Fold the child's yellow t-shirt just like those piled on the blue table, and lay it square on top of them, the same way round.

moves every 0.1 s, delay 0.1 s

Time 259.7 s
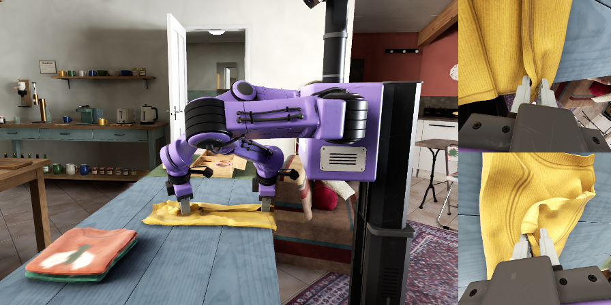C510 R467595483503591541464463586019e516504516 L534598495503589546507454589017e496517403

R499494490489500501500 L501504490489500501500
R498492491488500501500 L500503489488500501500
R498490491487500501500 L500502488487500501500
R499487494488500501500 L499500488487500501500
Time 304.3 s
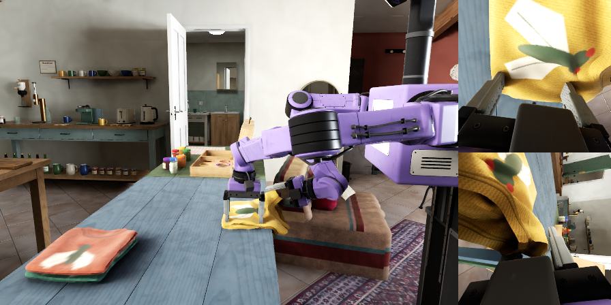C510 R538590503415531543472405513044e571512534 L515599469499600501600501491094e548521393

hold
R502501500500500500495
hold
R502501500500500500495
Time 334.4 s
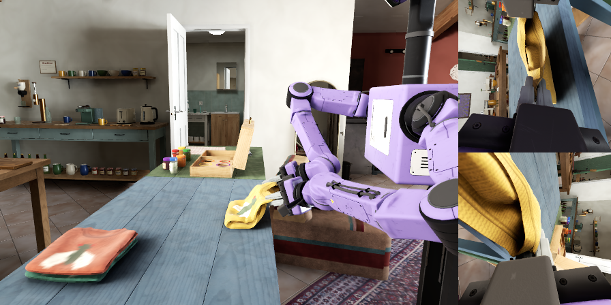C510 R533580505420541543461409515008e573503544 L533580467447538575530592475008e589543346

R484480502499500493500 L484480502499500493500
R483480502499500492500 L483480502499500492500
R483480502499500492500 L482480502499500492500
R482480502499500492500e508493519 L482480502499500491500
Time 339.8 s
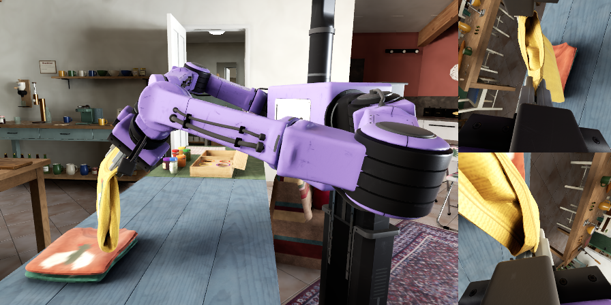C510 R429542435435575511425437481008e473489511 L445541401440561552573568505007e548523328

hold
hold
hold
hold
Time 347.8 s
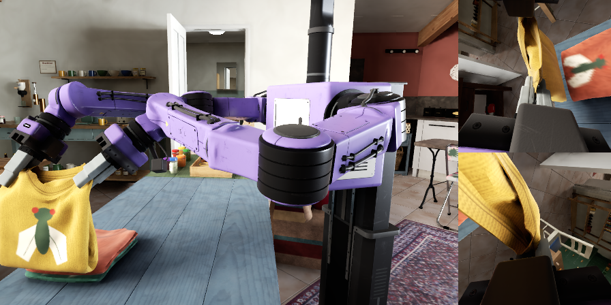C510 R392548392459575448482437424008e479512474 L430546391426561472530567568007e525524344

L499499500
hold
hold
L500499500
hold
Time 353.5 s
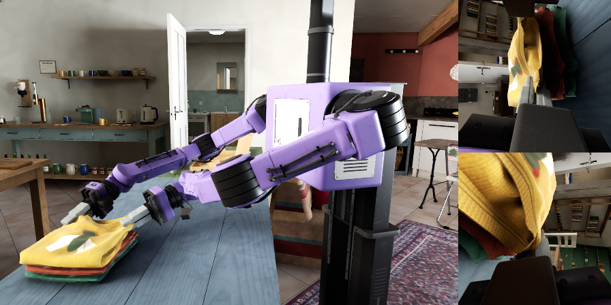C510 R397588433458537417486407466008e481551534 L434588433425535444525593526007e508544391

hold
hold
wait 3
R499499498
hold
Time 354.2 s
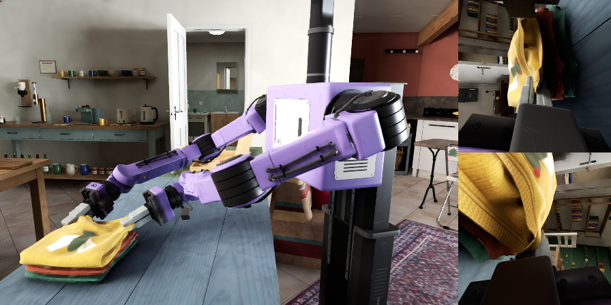C510 R397588433458537417486407466008e481552534 L434588433425535444525594525007e508544391

hold
hold
hold
R499497499500500500514
R499495498
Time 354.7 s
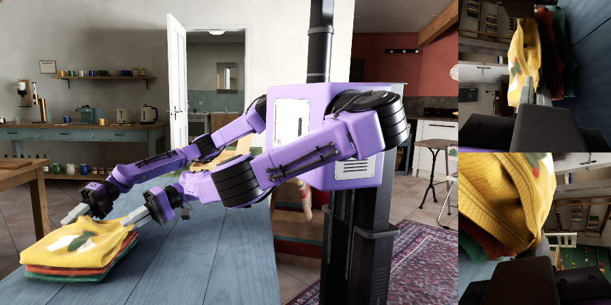C510 R397588433458537417486407466008e481552534 L434588433425535444525594525007e508544391

R499498499
hold
hold
R501499501
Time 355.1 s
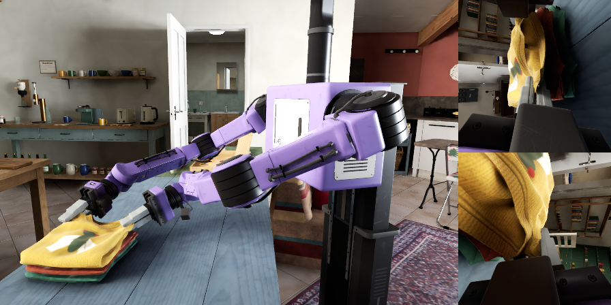C510 R396587433458537417486407466022e480551534 L434588433425535444525594525007e508544391

R501499506
R500499513501500500500
R500498524504500500500e503494518
R501497534508500500500e503487526
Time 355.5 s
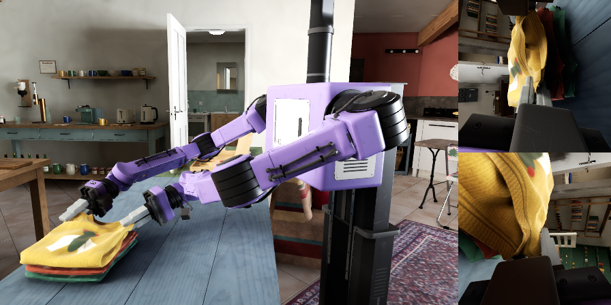C510 R396587434458537417486407466022e481551535 L434588433425535444525594525007e508544391

R502496541511500499500
R502493543512500499500
R503490540509500499500
R504488534
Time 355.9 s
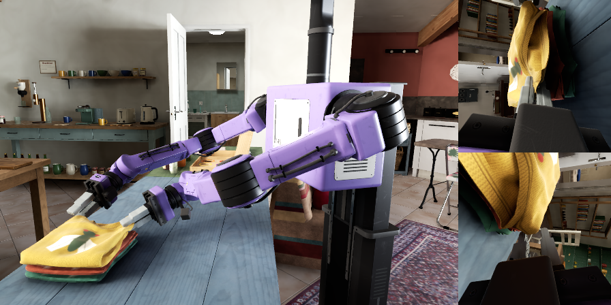C510 R397585445458544421486411457022e481546543 L434588433425535444525594525007e508544391

R504486525
R504487516
R503490508
hold
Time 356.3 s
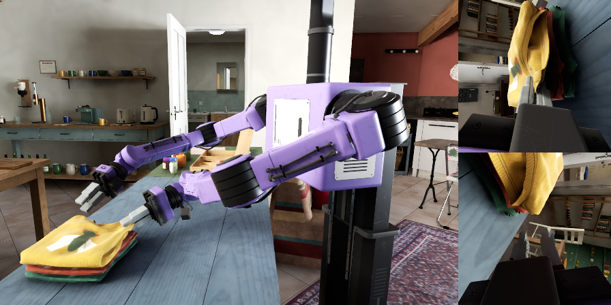C510 R398582454458548423486413453022e483541550 L434588433425535444525594525007e508544391

R501498501
hold
hold
hold
L500498500500500500515
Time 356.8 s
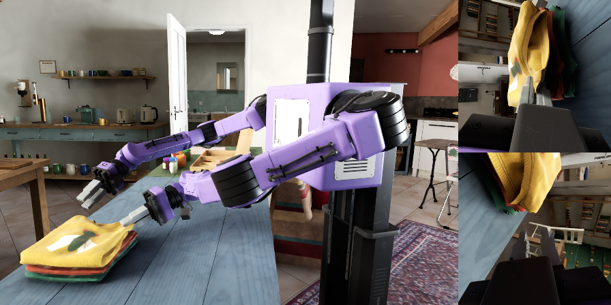C510 R398580455459548423486413453022e483540552 L434588433425535444525594525007e508544391

L499496499
hold
L499499499
hold
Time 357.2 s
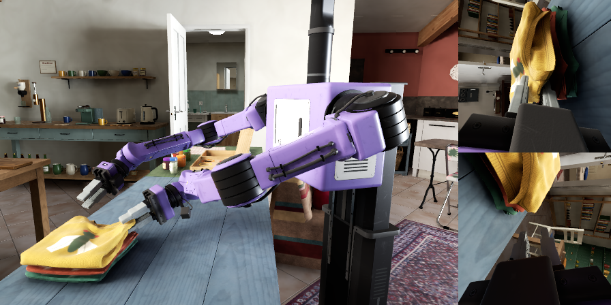C510 R398580455459548423486413453022e483540552 L434587433425535444524594525022e508544391

L500499500
L502499505
L506499511
L513498520504500500500
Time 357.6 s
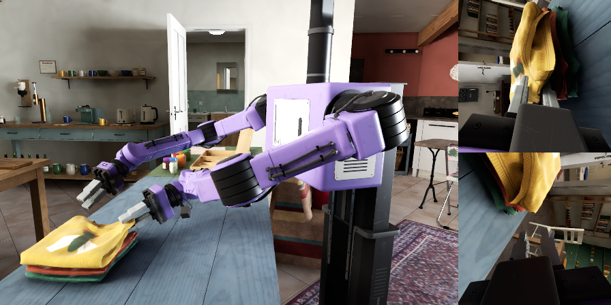C510 R398580455459548423485413453022e483540552 L434587433425535444525594525022e508543391

L520497527508500499500
L526496532511500499500e503507508
L529494532512500499500e503508508
L528491528509500499500e502504508
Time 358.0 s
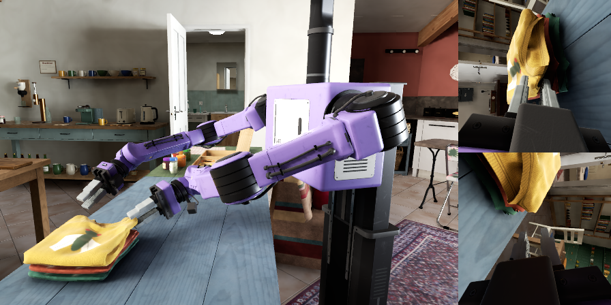C510 R398580455459548423485413453022e483540552 L438586440425538446525592531022e508543394

L525487522
L519486515
L514487509
L509491505
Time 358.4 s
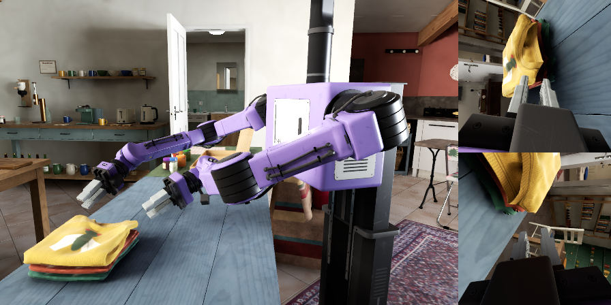C510 R398580455459548423486413453022e483540552 L446583448425543449526589538022e508543396

hold
hold
hold
hold
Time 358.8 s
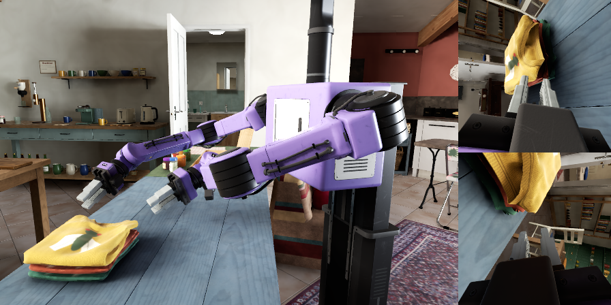C510 R398580455459548423485413453022e483540552 L449580449425543449526589538022e507541397

R501495500502499499540 L504497496500500499540
R502491500504499498540 L508495493499501499540
R503485501507499497540 L512493489499502498540
R503482501509499496533 L515492486499502497533
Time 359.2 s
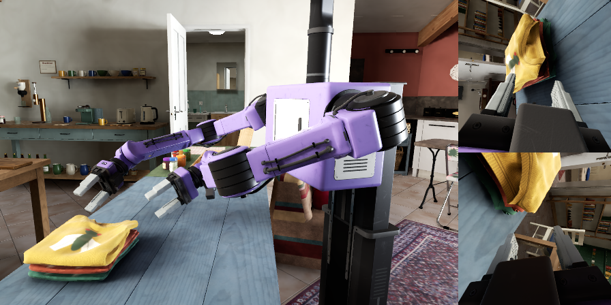C510 R398579455460550424485414451062e483539552 L450580448425544450527589537063e507540396

R504480501511499495500 L518490484499502496500
R504478501512499494500e492481497 L520489482499502496500
R505476501512498494500 L523488481498503496500
R505474502513498494500 L524487480498503495500
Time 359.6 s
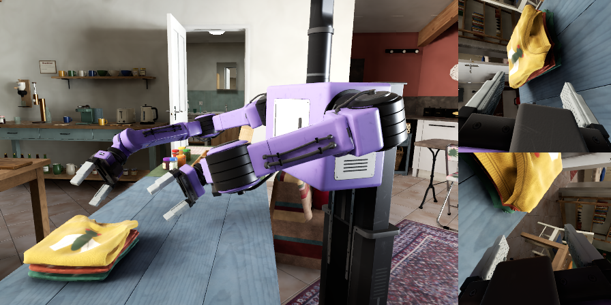C510 R399573455463560429481421442094e481533552 L455577444426546451531588536094e506536390

R505472502514498493500 L525486479498503495500
R506470502515498493500 L526486478498503495500
R506470502515498493500 L527486477498503495500
R506470502515498493500 L527486477498503495500
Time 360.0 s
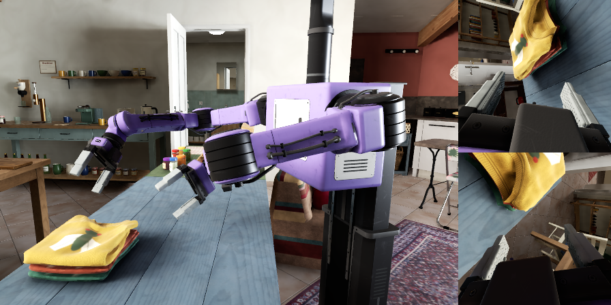C510 R401565456469572438478431431094e478527549 L463573438426549453536587533094e505530382

R506470502515498493500 L526486477498503494500
R506470503515498493500e489479481 L526486478498502494500
R506471503514498493500 L524487479498502495500
R505473503513498494500 L523487480498502495500
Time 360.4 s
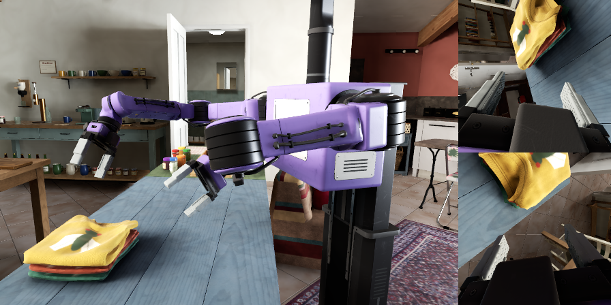C510 R403556457476583450475445421094e475519545 L471568431427552455543585530094e506524374

R505475502512498494500 L521488482498502496500
R504478502511498495500 L520489483498502496500
R504480501510499495500 L518491485499502497500
R504483501508499496500 L515492488499502497500
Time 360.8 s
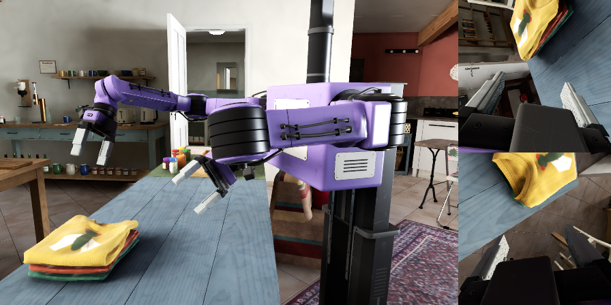C510 R404548457482590460473457414094e472513539 L477565426428554456547584527094e507518369

R503488501 L510495491
R501493501 L506497495
hold
R500499500501500500500
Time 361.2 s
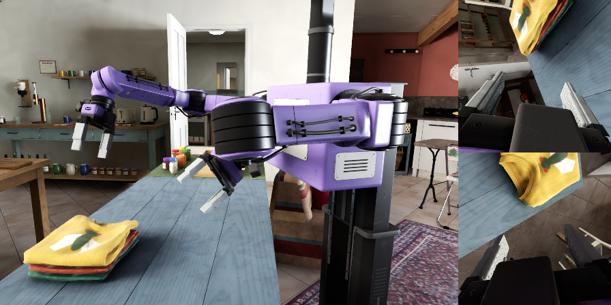C510 R405544458485593465473462411094e471510536 L481563423429556457549583526094e509516365

hold
hold
R500501499500503499473
R500502498500506498500
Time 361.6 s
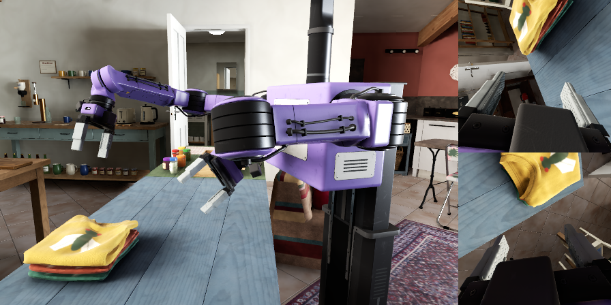C510 R405544458485593466473463411094e471509535 L481563423429556457549583526094e509516365

R500504497499510497500
R501504496499512496500
R501505496499513496500
R501505495500514495500
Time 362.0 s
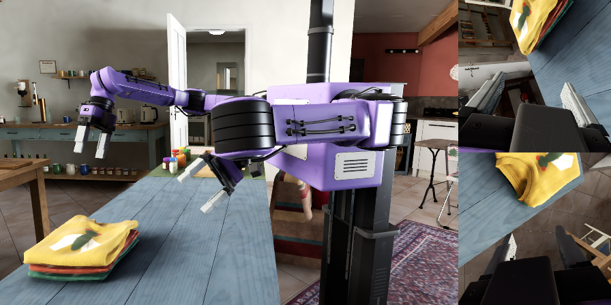C510 R405545457485593467463463415067e471509535 L481563423429556457549583526094e509516365

R501506495500515495500e498501494
R501507494499516494500
R502507493499517494500
R502508493499518494500
